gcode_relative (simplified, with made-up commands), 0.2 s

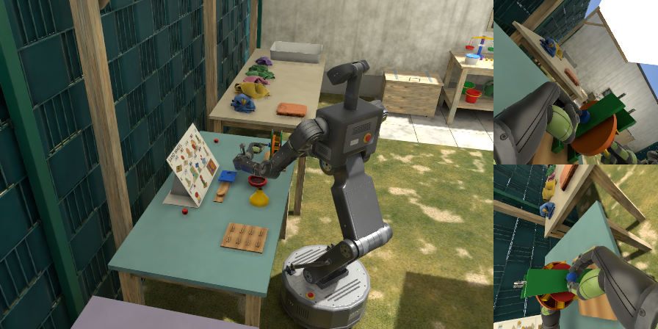R 444 -1 114, 68 73 -1, 63 -60 -50, 14, tips 15 32 124, 24 62 125, 7 60 125, -10 43 56, -22 41 51. L 528 93 111, -28 -96 5, -96 27 -6, 0, tips 21 -44 80, 18 -48 125, 6 -44 75, -10 -40 67, -22 -38 60. Base. Camera -1195 1392 1282, 71 -48 -52, -55 -84 2

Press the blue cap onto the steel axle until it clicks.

T1 G91 G1 X3.5 Y3.6 Z-0.1 A0.1 B0.0 C-0.5 S0.3
T2 G91 G1 X-2.1 Y-2.4 Z-0.1
